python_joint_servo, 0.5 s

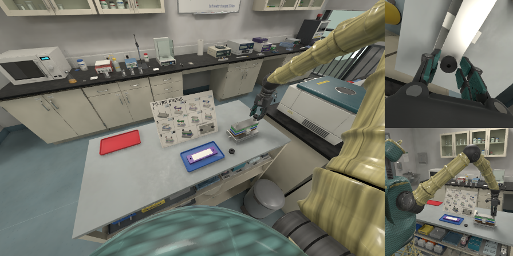R joints 146 36 -11 96 -32 -44 62, 685 -601 151, 0 0 -100, 94 34 0, 46. Torso joints 684. Base. Head -14 44. Camera 130 -21 687, 70 -17 -69, -24 -97 0
arm.servo_j([2.541, 0.626, -0.198, 1.681, -0.553, -0.773, 1.090])
arm.gripper.move(0.046)
torso.move(0.684)
base.move(0.000, 0.000, 0.000)
head.move(-0.241, 0.768)

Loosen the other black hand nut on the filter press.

arm.servo_j([2.476, 0.434, -0.360, 1.682, -0.153, -0.697, 1.901])
torso.move(0.685)
